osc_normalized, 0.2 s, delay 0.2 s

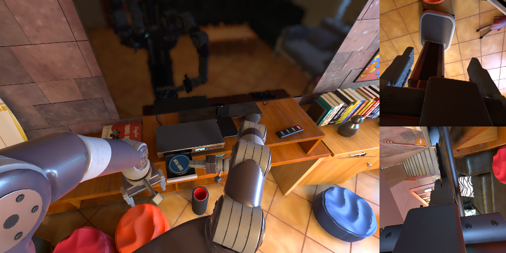R 416 -278 991, 59 79 -14, -10 -10 -99, 0. L 285 -39 1201, 0 0 -100, 0 -100 0, 94. Camera 11 -42 1783, 58 -33 -74, -49 -87 0

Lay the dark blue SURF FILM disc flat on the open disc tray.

[0.004, 0.002, 0.004, -0.101, 0.075, 0.000, 0.75, 0.000, 0.000, 0.000, 0.000, 0.000, 0.000, -1.00]
